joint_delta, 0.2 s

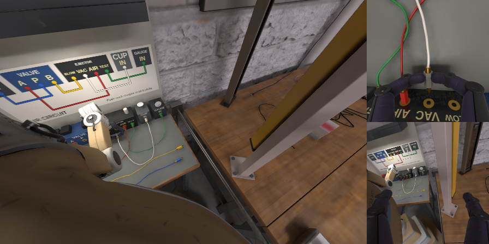R joints 80 117 -38 143 -26 47 -136, 242 -254 544, 45 78 -44, 76 -59 -27, 126, tips 0 -74 146, 0 74 147. L joints 12 10 55 87 10 -102 -101, 254 568 37, 9 -6 -99, -81 58 -10, 8, tips 0 13 130, 0 -12 130. Torso joints 647. Base. Head 27 51. Camera 81 35 671, 56 29 -78, 45 -89 0

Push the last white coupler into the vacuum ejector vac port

R501501500500500501500500t500500500i500500500 L509511502478494502493492t500483487i500525481 B500500500
